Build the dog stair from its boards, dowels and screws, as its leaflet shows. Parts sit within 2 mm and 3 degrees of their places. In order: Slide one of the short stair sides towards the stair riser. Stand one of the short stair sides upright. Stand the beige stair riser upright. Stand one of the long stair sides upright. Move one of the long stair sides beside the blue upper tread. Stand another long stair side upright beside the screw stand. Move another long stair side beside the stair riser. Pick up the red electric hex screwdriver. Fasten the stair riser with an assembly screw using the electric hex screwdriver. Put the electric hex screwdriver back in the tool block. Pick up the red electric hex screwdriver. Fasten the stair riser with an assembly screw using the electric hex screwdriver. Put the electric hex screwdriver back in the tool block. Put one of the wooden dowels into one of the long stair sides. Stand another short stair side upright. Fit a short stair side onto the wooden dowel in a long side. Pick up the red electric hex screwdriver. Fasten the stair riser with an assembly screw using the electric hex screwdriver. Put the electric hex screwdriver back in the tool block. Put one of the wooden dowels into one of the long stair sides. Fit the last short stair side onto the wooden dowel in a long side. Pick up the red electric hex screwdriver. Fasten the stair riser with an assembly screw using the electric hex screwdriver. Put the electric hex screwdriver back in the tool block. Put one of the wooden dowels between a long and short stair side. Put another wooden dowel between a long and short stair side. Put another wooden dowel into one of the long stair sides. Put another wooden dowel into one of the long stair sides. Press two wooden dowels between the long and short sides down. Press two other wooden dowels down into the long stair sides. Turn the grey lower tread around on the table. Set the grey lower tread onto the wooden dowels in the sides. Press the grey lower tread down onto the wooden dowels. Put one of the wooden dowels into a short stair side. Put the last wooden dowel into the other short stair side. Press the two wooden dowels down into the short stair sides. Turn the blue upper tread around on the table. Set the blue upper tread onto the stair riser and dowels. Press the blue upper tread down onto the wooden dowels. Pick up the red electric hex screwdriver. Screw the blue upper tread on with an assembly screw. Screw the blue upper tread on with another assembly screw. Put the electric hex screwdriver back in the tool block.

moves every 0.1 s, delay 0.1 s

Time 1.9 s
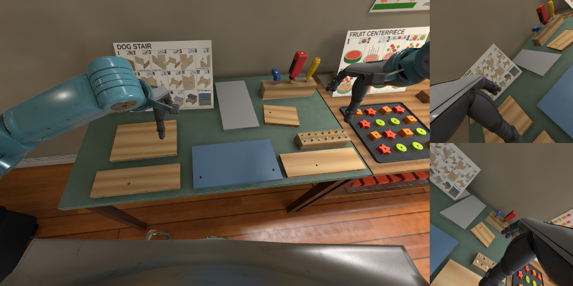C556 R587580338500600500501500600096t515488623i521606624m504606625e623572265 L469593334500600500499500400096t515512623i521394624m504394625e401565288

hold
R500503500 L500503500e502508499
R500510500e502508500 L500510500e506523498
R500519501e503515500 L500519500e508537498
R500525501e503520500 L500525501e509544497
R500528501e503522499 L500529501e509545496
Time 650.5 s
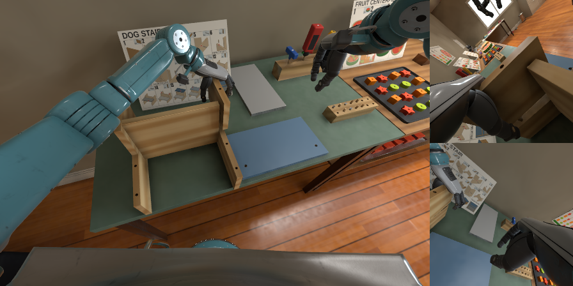C556 R566565340500600500501500600011t515529624i515565625m506544574e621551281 L506602368504600502404504473064t515496624i521417625m504417626e443562303

Lt500497500
hold
hold
hold
hold
hold
Lt500501500
hold
hold
hold
hold
hold
hold
hold
Lt500501500
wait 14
Lt500499500
hold
hold
L499502498498500501500
L497500496
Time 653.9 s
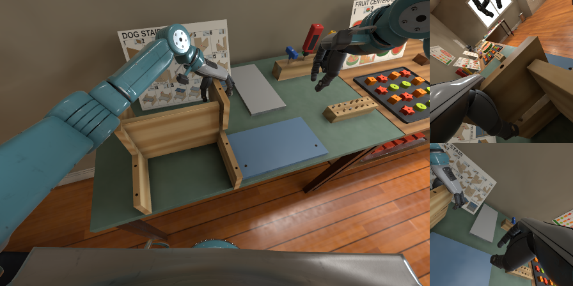C556 R566565340500600500501500600011t515529624i515565625m506544574e621551281 L506602368504600502404504473063t515496624i521417625m504417626e443562303

L498484497
L499466499
L500456500
L500458500t500498500
L501465500t500497500
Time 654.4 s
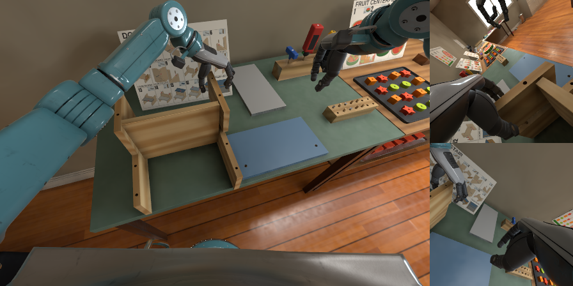C556 R566565340500600500501500600011t515529624i515565625m506544574e621551281 L505588367503600501404503473063t515495624i521417625m504417626e442558305

L501473500t500496500
L500485500t500496500
hold
L500500500t500498500
hold
hold
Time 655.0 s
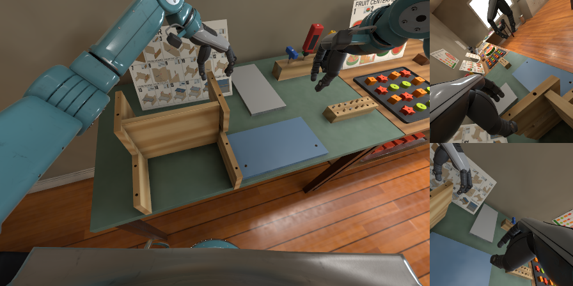C556 R566565340500600500501500600011t515529624i515565625m506544574e621551281 L506579367503600501404503473058t515490624i521417625m504417626e442552306

hold
hold
L500501500
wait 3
L498508496507497500500
L498516492513495500500
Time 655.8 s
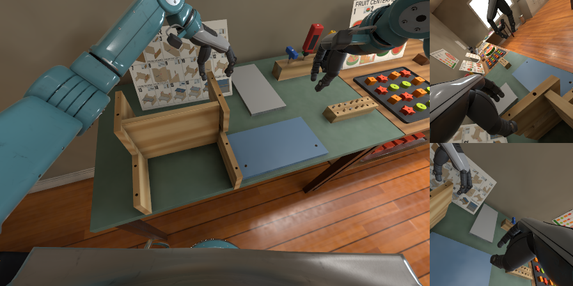C556 R566565340500600500501500600011t515529624i515565625m506544574e621551280 L505580366503600504404504471058t515490624i521417625m504417626e440554306

L498523492511497499500
L500526498506499499500
L501529503
L502529504
L501527504
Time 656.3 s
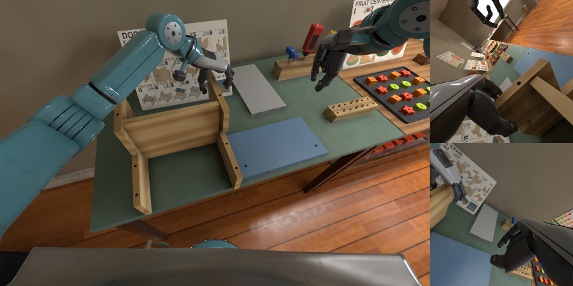C556 R566565340500600500501500600011t515529624i515565625m506544574e621551280 L505592366503599515405508469058t515490624i521417625m504417626e435564302

L500525504
L500520503
L501514502
L500509502
L500507501
